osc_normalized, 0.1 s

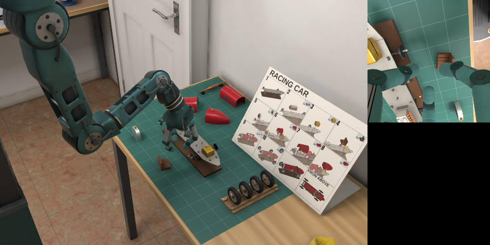R 423 24 109, -4 5 -100, -71 70 6, 34, tips 0 -25 152, 22 13 152, -22 13 152. Base. Camera -84 -842 997, 41 67 -62, 85 -53 -2

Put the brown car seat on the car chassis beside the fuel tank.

[-0.088, 0.064, -0.052, -0.016, -0.025, 0.205, 0.57, 0.000, 0.000, 0.000, 0.011, 0.003, 0.003, -0.011, 0.003, 0.003, 0.000, 0.000, 0.000]
